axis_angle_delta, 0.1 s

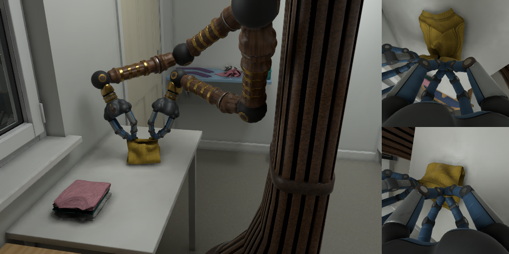R 603 -134 908, -47 10 -88, 79 -41 -47, 7, tips 0 -14 177, 13 -3 178, -2 12 178, -12 1 177. L 499 -163 907, 34 34 -88, -45 -76 -47, 4, tips 0 14 176, 9 2 173, 0 -11 174, -14 -2 175. Base. Camera 85 1178 1521, 17 -91 -38, -98 -18 -1

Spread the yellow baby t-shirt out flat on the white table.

right position: 0.1 -0.2 -0.2; rotation: 0.99 0.12 -0.04 0.3; gripper: 0.0; thumb: 0.0 0.3 -0.2; index: -0.5 0.3 -0.3; middle: 0.2 -0.6 -0.3; ring: 0.4 -0.1 -0.2
left position: 0.1 -0.2 -0.1; rotation: 0.99 0.13 0.01 0.3; gripper: 0.0; thumb: 0.0 -0.6 -0.4; index: -0.7 -0.2 -0.4; middle: -0.1 0.7 -0.4; ring: 1.0 0.2 -0.6
base: 0.0 0.0 0.0
